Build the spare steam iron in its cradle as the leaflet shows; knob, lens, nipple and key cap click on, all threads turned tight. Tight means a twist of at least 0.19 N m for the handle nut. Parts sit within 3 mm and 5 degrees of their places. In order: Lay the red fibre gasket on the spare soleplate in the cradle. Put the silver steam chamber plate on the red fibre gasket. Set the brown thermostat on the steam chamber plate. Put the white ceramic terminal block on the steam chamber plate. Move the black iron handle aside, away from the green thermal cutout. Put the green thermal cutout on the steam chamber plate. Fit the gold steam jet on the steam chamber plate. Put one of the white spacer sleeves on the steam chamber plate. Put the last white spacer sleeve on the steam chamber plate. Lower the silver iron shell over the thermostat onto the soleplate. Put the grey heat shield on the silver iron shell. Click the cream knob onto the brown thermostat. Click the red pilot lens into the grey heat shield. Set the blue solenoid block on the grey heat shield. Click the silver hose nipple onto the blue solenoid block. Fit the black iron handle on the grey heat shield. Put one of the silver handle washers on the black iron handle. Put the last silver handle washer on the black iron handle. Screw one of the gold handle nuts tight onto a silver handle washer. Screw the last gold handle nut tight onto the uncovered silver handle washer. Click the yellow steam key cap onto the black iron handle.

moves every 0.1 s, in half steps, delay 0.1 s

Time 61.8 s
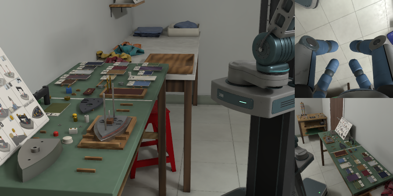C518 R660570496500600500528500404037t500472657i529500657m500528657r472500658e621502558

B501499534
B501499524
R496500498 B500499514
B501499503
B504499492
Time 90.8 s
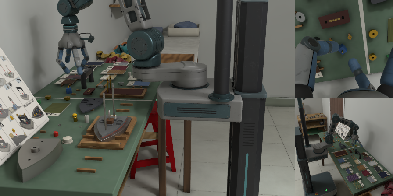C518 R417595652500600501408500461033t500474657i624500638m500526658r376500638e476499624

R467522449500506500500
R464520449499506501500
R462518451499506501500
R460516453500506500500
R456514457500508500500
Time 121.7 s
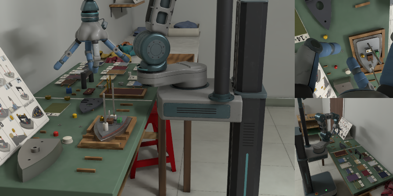C518 R448576581500600499537499407023t500479657i624500638m500521657r376500638e516498602

R456512607500528500500
R475510619501528501500
R490508627501528501500
R505506628501528501500e499502517
R510506628501528501500
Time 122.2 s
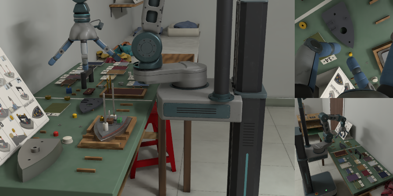C518 R439579609500600499514499401024t500478657i624500638m500521657r376500638e509497607

R516508625501526501500
R520508624501526499500
R525510623501528499500
R529512622501528499500
R532514622503530500500
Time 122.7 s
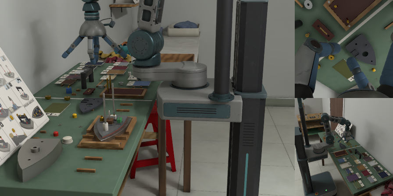C518 R443581643500600499489499401024t500478657i624500638m500521657r376500638e506497614

R533516621503530500500
R536520618500532500500
R539522618500532500500e470496554
R542526618503534500500
R542528616503536500500
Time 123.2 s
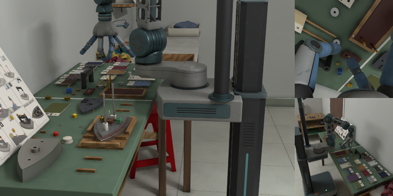C518 R453586675500600498461498408024t500478657i624500638m500521657r376500638e500496628

R544532614503536500500
R545534613501536499500
R547536609501538499500
R547538606503538500500
R545536594503534500500
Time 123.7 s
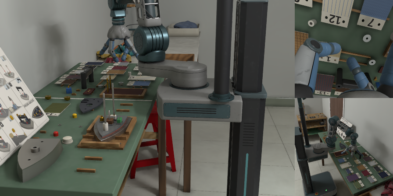C518 R465595706500600499433499426024t500478657i624500638m500521657r376500638e495497649

R538532579503530500500
R525524555503522500500
R517516533501514501500
R506508516
hold
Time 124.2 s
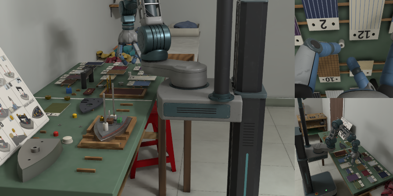C518 R474602724500600499417499444024t500478657i624500638m500521657r376500638e495501666

R500500500501500499500
hold
hold
R497512500
R494524500
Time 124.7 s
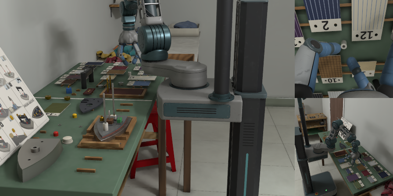C518 R474603725500600500417500445024t500478657i624500638m500521657r376500638e495501666

R494536500
R497540500
R500536500
R500528500
R500520500
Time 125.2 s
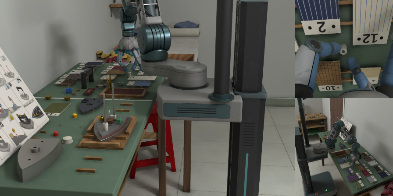C518 R473611725500600500417500445024t500478657i624500638m500521657r376500638e493503670

R500514500
R500508500
hold
hold
hold
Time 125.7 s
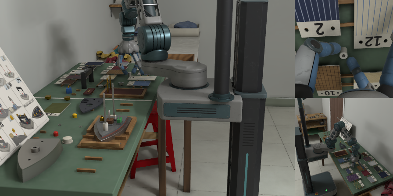C518 R473615725500600500417500445024t500478657i624500638m500521657r376500638e492504672

Rt500504500m500495500
hold
Rt500505500m500495500
Rt500505500m500495500
Rt500505500m500495500
Rt500501500m500499500
Rt500503498i499500501m500495497r501500500
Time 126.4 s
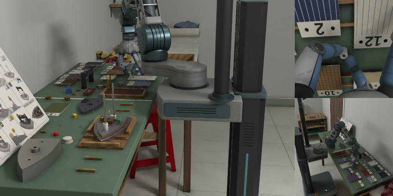C518 R473615725500600500417500445012t500485658i624500638m500515658r376500638e492504672

Rt500505496i496500503m500490494r503500503
Rt500508496i493500506m500487493r507500506
Ri493500506
R500492500i493500505r507500505
R500480500i493500505r507500505
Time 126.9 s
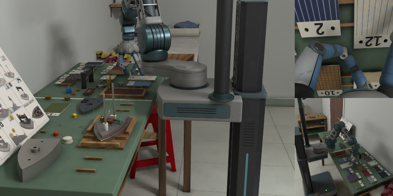C518 R473615725500600500417500445010t500485657i618500644m500514657r382500644e492504672

R500462497i493500505r507500505
R499446493i493500505r507500505
R494438473i493500505r507500505
R486438443i493500504r507500504
R476444414499502501500i494500503r507500504
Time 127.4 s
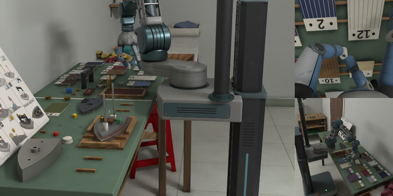C518 R472602721500600500417500445010t500485657i607500651m500514657r392500651e494501665

R472450394
R469458382499502499500i495500503r505500503
R468464378499502499500i495500503r504500502
R468470375e513496394
R468474375497502500500
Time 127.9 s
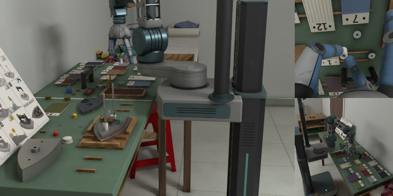C518 R464590692499600501416500446010t500485657i599500655m500514657r400500655e498496638

R467476374i500500499r502500500
R468478375497502500500
R470480374497504500500i499500500r501500500
R470480371
R473482371499502499500
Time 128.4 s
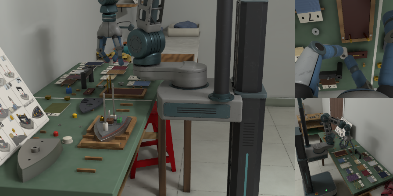C518 R456584659499600501414500449010t500485657i598500655m500514657r403500655e505497613

R476484371
R480484370497502500500
R487484369
R496484369497502500500
R504484370e539504465
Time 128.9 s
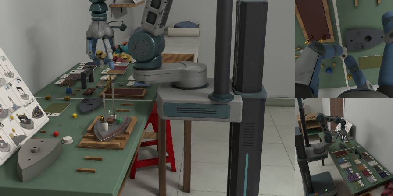C518 R451580624499600501413500451010t500485657i597500656m500514657r402500655e516499599

R513482370497502500500
R523482369
R529482374500502500500
R536482376500502500500
R540484378497502500500
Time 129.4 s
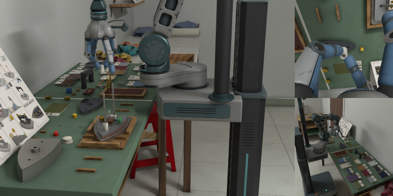C518 R456575590499600501412500453010t500485657i597500656m500514657r402500655e527500593

R545486382497502500500
R544490396497502500500
R539498411497502500500
R527508438
R515516465
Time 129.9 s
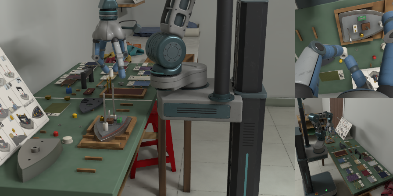C518 R467573563499600500411499455010t500485657i597500656m500514657r402500655e533499592

R506516486499500499500
hold
R500502500
hold
hold
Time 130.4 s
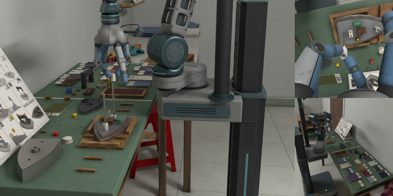C518 R469575560500600500411500455010t500485657i597500656m500514657r402500655e533499591

R497500500
R497502500
R497506500
R499506499
R499506499
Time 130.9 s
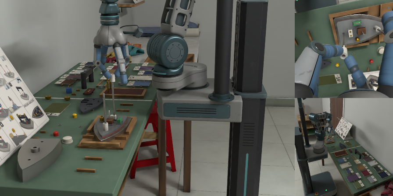C518 R468576560500600500411500455010t500485657i597500656m500514657r402500655e532499591

R499506501
R497504503
R499504501
R500506500
R500508500
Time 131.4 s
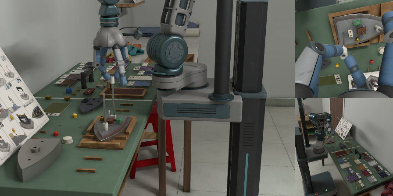C518 R468578560500600500411500455010t500485657i597500656m500514657r402500655e532498591

R500508500
R500508500
R500506500
R500506500
R500508500
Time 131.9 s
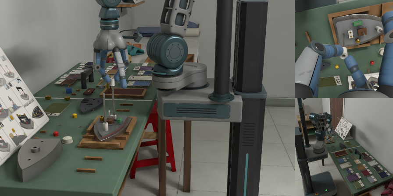C518 R468580560500600500411500455010t500485657i597500656m500514657r402500655e531498591

R500508500
R500508500
R500508500
R500506500
R500498500
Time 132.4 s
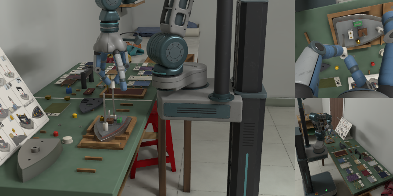C518 R468582560500600500411500455010t500485657i597500656m500514657r402500655e531498590

hold
hold
hold
hold
hold
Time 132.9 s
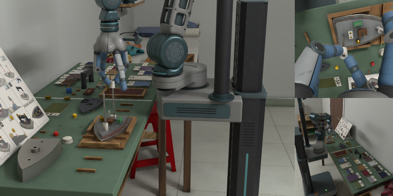C518 R468581560500600500411500455010t500485657i597500656m500514657r402500655e531498590

hold
R499496501
R499494501
R500496503
hold
R501502501
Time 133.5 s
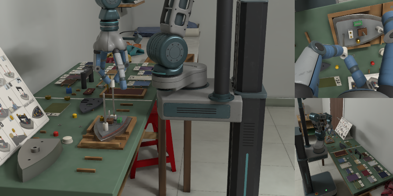C518 R468580560500600500411500455010t500485657i597500656m500514657r402500655e531498590

R500506500
R500508500
R500506500
hold
hold
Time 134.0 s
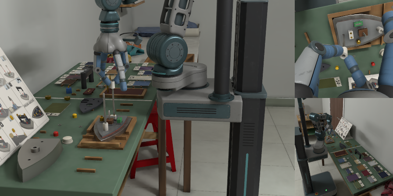C518 R468582560500600500411500455010t500485657i597500656m500514657r402500655e531498590

R500502500
R501514501504500502500
R501526499505500503500
R501540499
R500550500501500501500
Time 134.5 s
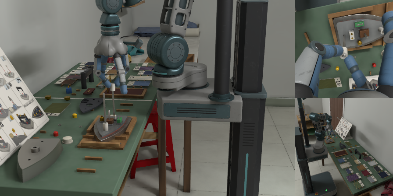C518 R468585560499600502411500455010t500485657i597500656m500514657r402500655e530498590

R499556501
R500558500
R501556501e477494478
R501550501e480494472
R500538500e483496475
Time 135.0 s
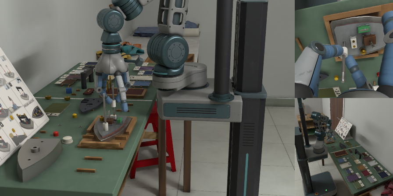C518 R468599560499600503411500455010t500485657i597500656m500514657r402500655e523496586

R500528500e487498482
R501520501e492498485
R501516501e494498487
hold
hold
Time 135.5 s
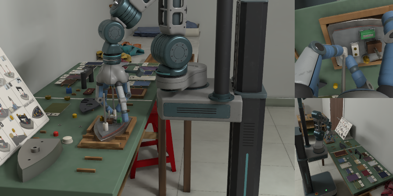C518 R468607560498600503411500455010t500485657i597500656m500514657r402500655e520495581

hold
hold
Rt500505497m500491496
Rt500502499m500497499
Rt500499500m500501500
Rt500497500m500503500
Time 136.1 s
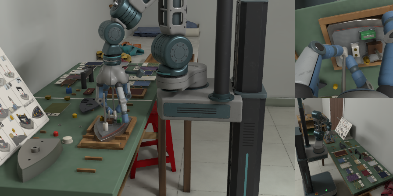C518 R468607560498600503411499455011t500485657i597500656m500515658r402500655e520495581

Rt500497500m500503499
hold
Ri509500495m500502500r491500496
Rt500499500i517500490r483500490
R500498500i518500489r482500489
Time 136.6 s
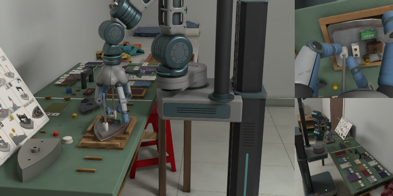C518 R468607560498600503411500455017t500482657i598500655m500518657r401500655e520495581

R500488500i516500489r484500489
R500474500i512500491r490500492e523500496
R500458500r492500494e537502491
R501446499i505500496e543502491
R500428500r497500497e547502498
